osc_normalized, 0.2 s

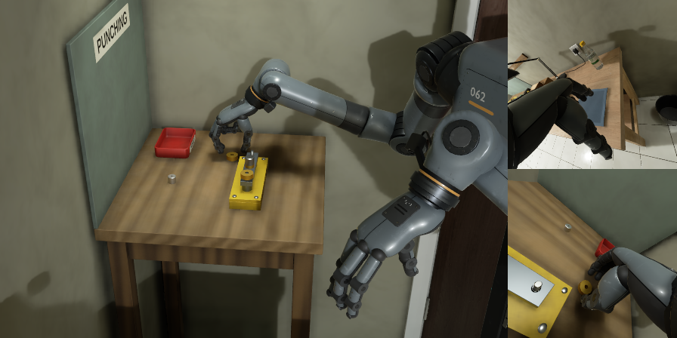R 331 -658 36, 0 -1 -100, 85 -53 1, 41, tips 17 18 123, 26 76 125, 6 76 124, -13 40 66. L 483 146 254, 0 0 -100, -100 0 0, 96, tips 17 13 122, 29 -106 123, 6 -107 125, -18 -107 121. Base. Camera 931 685 822, -38 -78 -50, -90 44 0

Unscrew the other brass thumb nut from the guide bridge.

[0.001, 0.017, 0.218, 0.000, 0.000, 0.000, 0.14, 0.000, 0.000, 0.000, 0.000, 0.000, 0.000, 0.000, 0.000, 0.000, 0.000, 0.000, 0.000, 0.000, 0.000, 0.000, 0.000, 0.000, 0.000, -1.00, 0.000, 0.000, 0.000, 0.000, 0.000, 0.000, 0.000, 0.000, 0.000, 0.000, 0.000, 0.000, 0.000, 0.000, 0.000]
